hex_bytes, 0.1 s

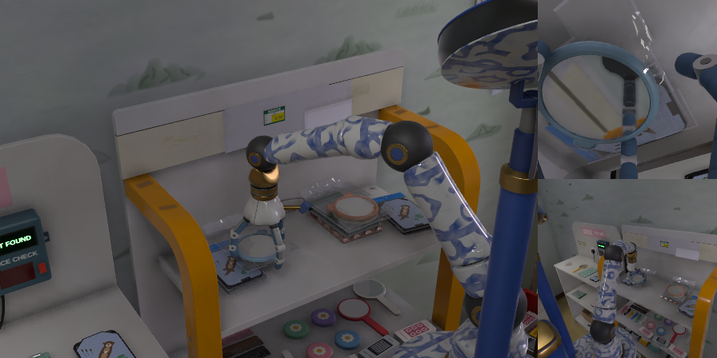R -24 892 1334, 0 100 1, -48 1 -88, 116, tips 0 -76 146, 46 26 148, -59 36 146. Base. Camera 950, -1 47 88, 100 2 0

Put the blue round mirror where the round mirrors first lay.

8B86EB86C80080080042A8007EC7FF8178077FE7FC80F7FE800800800
